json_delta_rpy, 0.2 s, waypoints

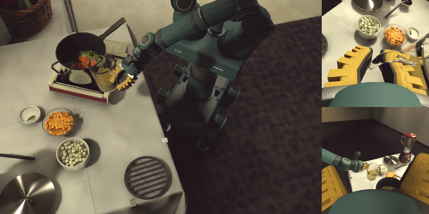R 279 -414 1461, 91 40 -7, 40 -90 15, 87. L 604 -185 1117, 77 -30 -56, -33 -94 6, 12. Camera 1159 240 2091, -48 -21 -85, -47 88 5

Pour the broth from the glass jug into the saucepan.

{"right": {"position": {"x": -0.8, "y": 0.2, "z": 0.1}}, "left": {"position": {"x": 1.7, "y": -7.7, "z": 11.0}, "rotation": {"roll": 1.7, "pitch": -0.6, "yaw": -5.2}, "grip": 0.02}}
